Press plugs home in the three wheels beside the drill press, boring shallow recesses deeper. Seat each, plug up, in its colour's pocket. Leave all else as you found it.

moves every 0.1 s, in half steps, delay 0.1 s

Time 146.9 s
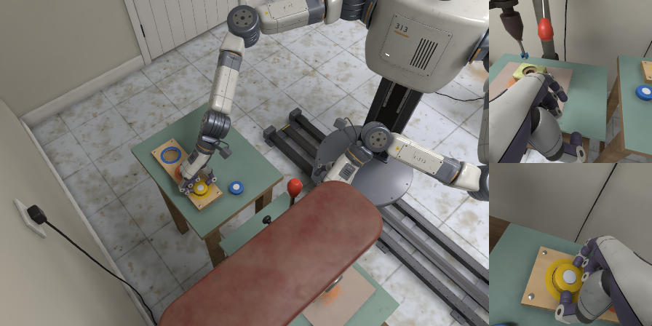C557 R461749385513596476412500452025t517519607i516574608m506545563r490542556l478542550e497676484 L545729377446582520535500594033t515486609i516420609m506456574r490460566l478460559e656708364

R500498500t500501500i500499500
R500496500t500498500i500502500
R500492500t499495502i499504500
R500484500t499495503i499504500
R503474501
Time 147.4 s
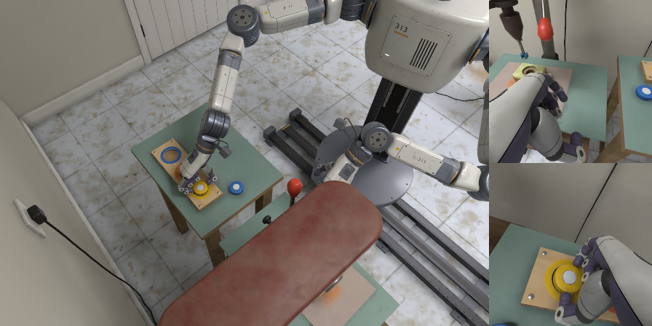C557 R461748385513596476412500452030t516516608i516577608m506545563r490542556l478542550e497676485 L545729377446582520535500594033t515486609i516420609m506456574r490460566l478460559e656708364

R512468500500496500500t500499501i500502502m500499505r500500503l500498504
R525468500499490498500t500500499m500499506r500499504l500499503e496476518
R553478500496482497500i500501501m500500506r500498508l501498506
R574490502495474496500m500500506l501499502
R588500501494468494500m500500505l501498503
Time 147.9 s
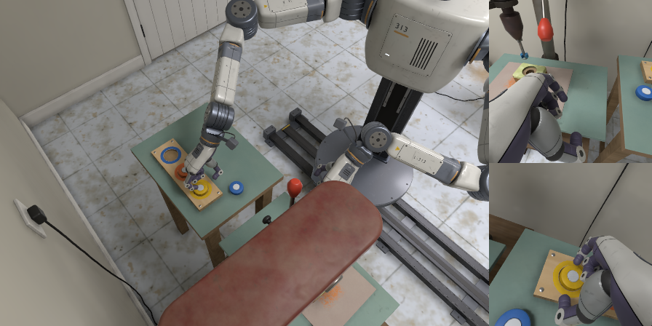C557 R466741385515596476415500447033t516514609i516580610m506544568r490541560l478540554e496672488 L545729377446582520535500594033t515486609i516420609m506456574r490460566l478460559e657708364

R586502502494468494500m500499504r500500502l501499503
R579506502494472494500r500500502
R565510502495476496500m500500501
R539510501496486497500l500500501
R515508498
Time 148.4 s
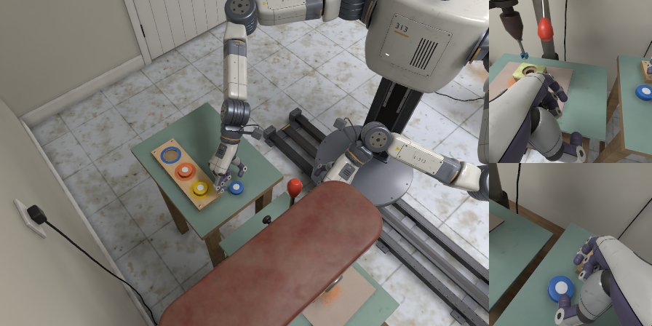C557 R487742385525594476431500427032t516514609i516580609m506543574r490540566l479539559e495673494 L545729377446582520535500594033t515486609i516420609m506456574r490460566l478460559e657708364

R502506499
hold
hold
hold
R500514500e500496496
R500528500e501502493
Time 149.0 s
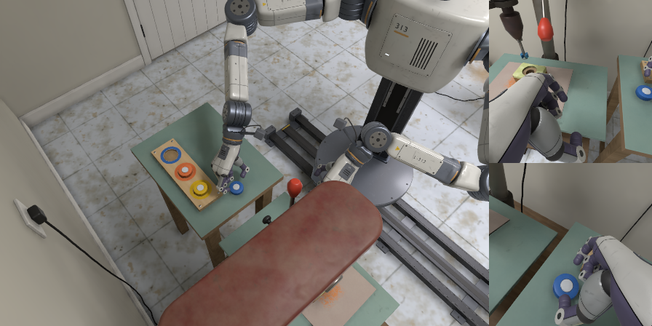C557 R489743385526593476433500426032t516514609i516580609m506544574r490540566l479538559e495674494 L545729377446582520535500594033t515486609i516420609m506456574r490460566l478460559e657708364

R500534500e502512492
R499532498
R500526500
R500518500
R498508501
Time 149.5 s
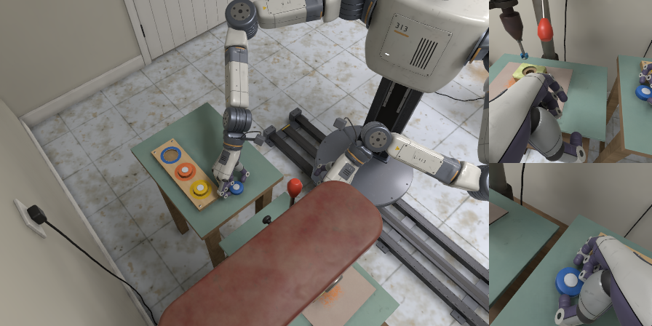C557 R489750385526593476433500426032t516514609i516580609m506544574r490540566l479538559e496676492 L545729377446582520535500594033t515486609i516420609m506456574r490460566l478460559e657708364

hold
hold
Rt501505498i501495498
hold
hold
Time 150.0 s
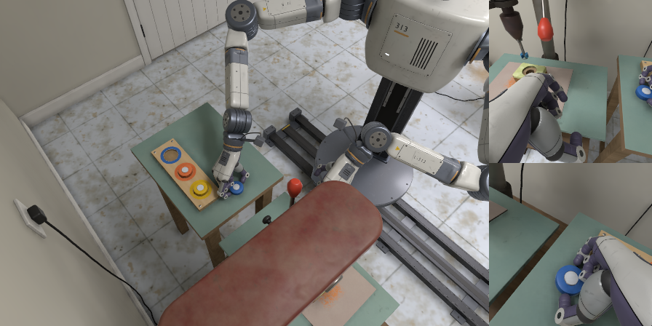C557 R489752385526593476433500426031t516515608i516579609m506544574r490540566l479538559e496676492 L545729377446582520535500594033t515486609i516420609m506456574r490460566l478460559e657708364

Rt500503499i500495500
Ri500497499
Rt500508498i501492497m500500497r500500498l500501498
Rt501514496i502487495r500500497l501500497
Rt501515496m500500497l501501497
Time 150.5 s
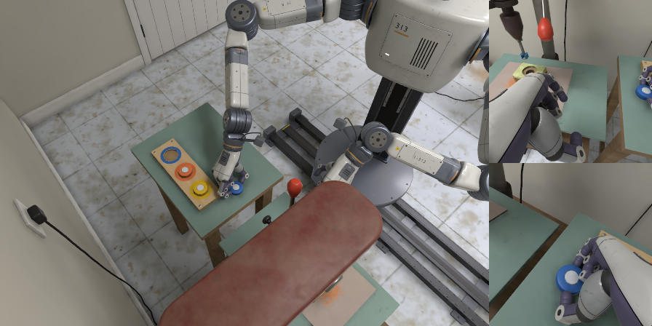C557 R489751385526593476433500426025t516519607i516574607m506544573r490540565l479539558e496676492 L545729377446582520535500594033t515486609i516420609m506456574r490460566l478460559e657708364

R500488500i502486496m500500497r500500497l501501497
R500464500i502486495m500500497r500500497
R488448507m500500497l500500498
R466450521501504497500m500500497r500500497l500500498
R441466538503508496500
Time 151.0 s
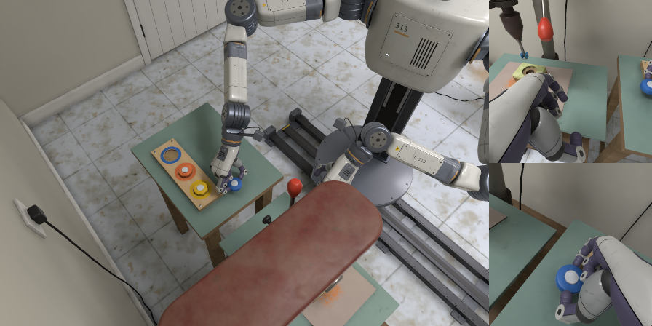C557 R488744386526593476433500426025t516520607i516575608m506544568r490540561l479540554e495674494 L545729377446582520535500594033t515486609i516420609m506456574r490460566l478460559e657708364

R418484550503512496500m500500497r500501497l500501498
R409494558503512496500e498490533
R405498560503514496500m500500497r500501498
R407498559503514496500
R408500561503514498500m500501498r500501499l500501499
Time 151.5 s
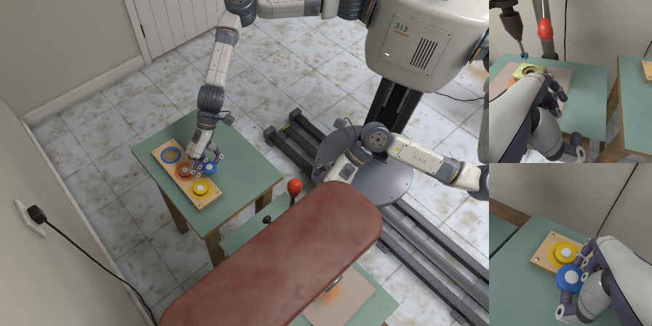C557 R466741399527593475425504434025t516520607i516575608m507544564r490541557l479541552e495671503 L545729377446582520535500594033t515486609i516420609m506456574r490460566l478460559e657708364

R407500559503514498500
R407498559503514498500
R410502557503514496500r499501499
R416506551503512496500e501506493
R437510540503510498500
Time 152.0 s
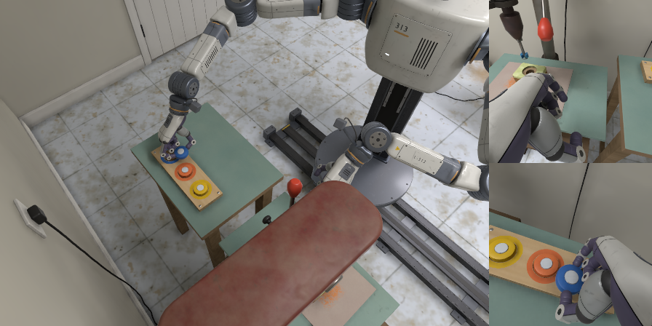C557 R445741413527593474419507442025t516520607i516575608m506545563r490542557l478542551e495673507 L545729377446582520535500594033t515486609i516420609m506456574r490460566l478460559e657708364

R469508518
R493506504
hold
hold
R491516496
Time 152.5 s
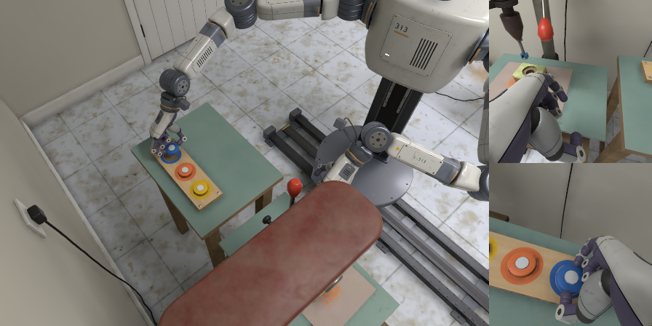C557 R437742418526593475416509446025t516519607i516574608m506545563r490542556l478542551e495674505 L545729377446582520535500594033t515486609i516420609m506456574r490460566l478460559e657708364

R484528493
R488528491
R493516495
R496508497
R496506497498500501500
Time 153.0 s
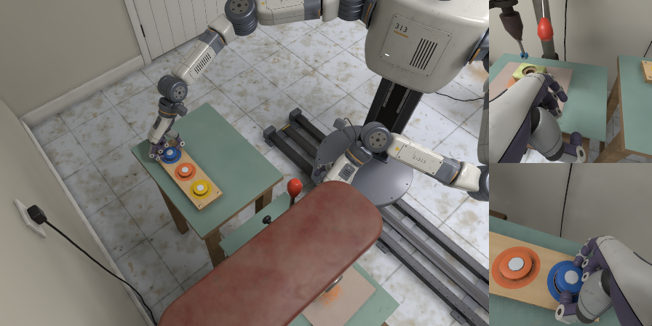C557 R434747417526593475416509446025t516519607i516574608m506545563r490542556l478542551e495677501 L545729377446582520535500594033t515486609i516420609m506456574r490460566l478460559e656708364

R497506499496500505500
R500506500494500510500
R502506503494500510500
R504508503493500508500
hold
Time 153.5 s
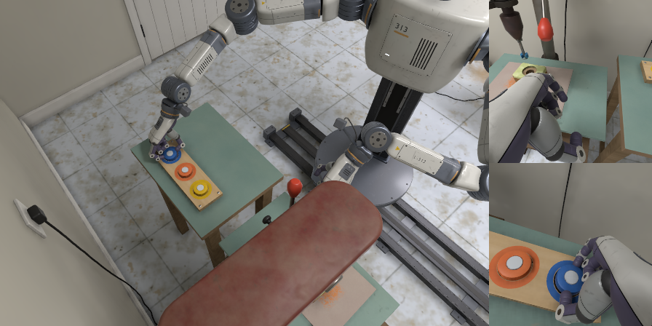C557 R434749416521593471416502446025t516519607i516574607m506545563r490542556l478542551e495678503 L545729377446582520535500594033t515486609i516420609m506456574r490460566l478460559e657708364

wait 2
R500500500t501511497i502489497
R500498500t500504499i500496499
R500496500t499499500i500501500
R500492500t499497501i500503500
R500484500t499495503i499505501
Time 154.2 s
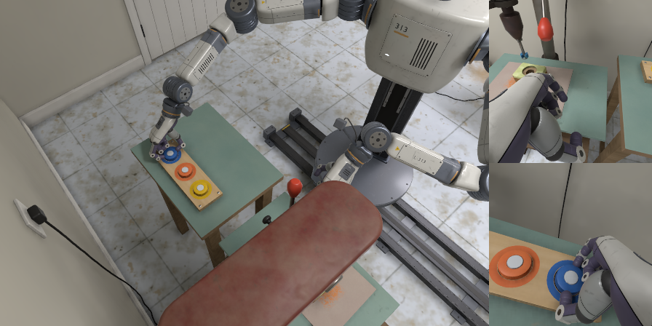C557 R434749417520593470416500446025t516519607i516574607m506545563r490542556l478542551e495678505 L545729377446582520535500594033t515486609i516420609m506456574r490460566l478460559e657708364

R500472500
R500456500t500498501i499503502m500499503r500499502l500499501
R505444504t500497504i499506509m500499507r501497503l501497503
R520444516t500492512i499515517m500498508r500498506l501498505
R538448531t502487514i500513514m500499507r500499504e507460565
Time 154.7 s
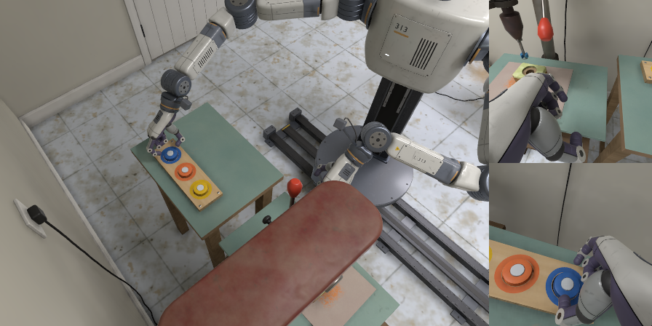C557 R434740417520593470416500446034t516514610i515581611m506544565r490541558l478540552e495674507 L545729377446582520535500594033t515486609i516420609m506456574r490460566l478460559e657708364

R558458550t502489510m500500505r500500503l500500502
R573466560t500493504r500500502l500501503
R579472564m500501502r500500502
R577474565r500500502
R576474563t499499500r500500502l500500502
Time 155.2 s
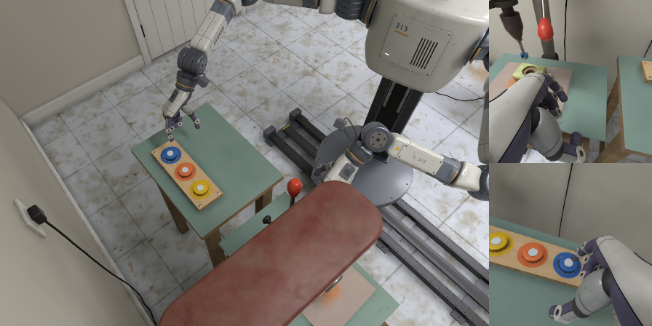C557 R449730429519593470416500446053t516500625i515594625m506543573r490540563l478540557e499667528 L545729377446582520535500594033t515486609i516420609m506456574r490460566l478460559e657708364

R574474559r500500502
R548482537r500500502
Rl501499500
Rl501499500
hold
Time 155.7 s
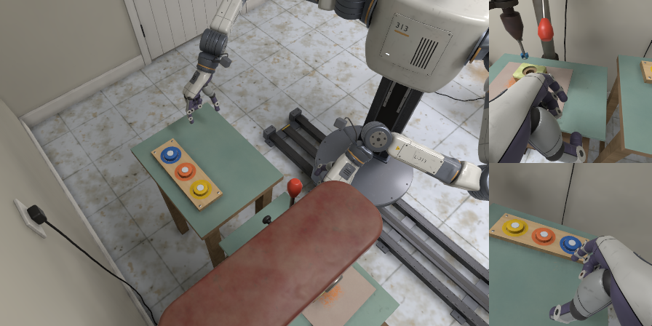C557 R463724441519593469416500446055t515499625i515594625m506544574r490540566l478540559e506666544 L545729377446582520535500594033t515486609i516420609m506456574r490460566l478460559e657708364

hold
R501500502
hold
hold
hold
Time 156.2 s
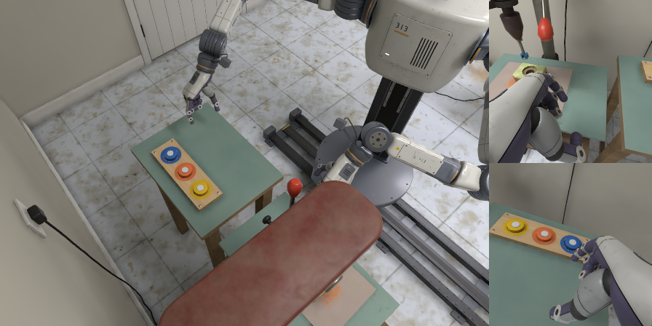C557 R463725441520593470416500446055t515499625i515594625m506544574r490540566l479539559e506666544 L545729377446582520535500594033t515486609i516420609m506456574r490460566l478460559e657708364

hold
hold
hold
hold
hold
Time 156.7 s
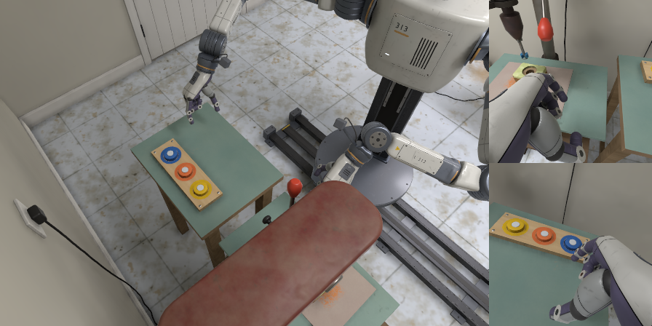C557 R463725441520593470416500446055t515499625i515594625m506544574r490540566l479539559e506666544 L545729377446582520535500594033t515486609i516420609m506456574r490460566l478460559e657708364

done
